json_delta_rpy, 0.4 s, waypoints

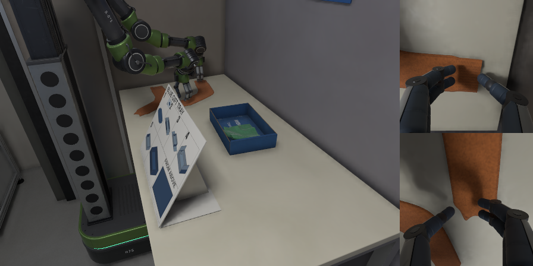R 449 68 36, -1 0 -100, 48 -88 -1, 40, tips 0 -29 145, 12 28 146, -12 28 147. L 618 316 34, 0 -2 -100, 11 99 -2, 38, tips 0 28 145, 12 -26 147, -12 -27 147. Base. Camera 156 -1223 625, 24 81 -53, 95 -30 -4

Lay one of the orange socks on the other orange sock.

{"right": {"position": {"x": 7.7, "y": -2.6, "z": -12.5}, "rotation": {"roll": 0.0, "pitch": -0.1, "yaw": 0.0}, "grip": 0.31, "thumb": {"thumb_x": 0.0, "thumb_y": -0.1, "thumb_z": 0.0}, "index": {"index_x": 0.0, "index_y": 0.5, "index_z": -0.1}, "middle": {"middle_x": 0.0, "middle_y": 0.1, "middle_z": -0.1}}, "left": {"position": {"x": 1.5, "y": -4.3, "z": -8.9}, "thumb": {"thumb_x": 0.0, "thumb_y": -0.3, "thumb_z": 0.1}, "index": {"index_x": 0.0, "index_y": -0.4, "index_z": 0.1}, "middle": {"middle_x": 0.0, "middle_y": 0.0, "middle_z": 0.3}}, "base": {"forward": 0.0, "left": -0.1, "turn_left": 0.0}}
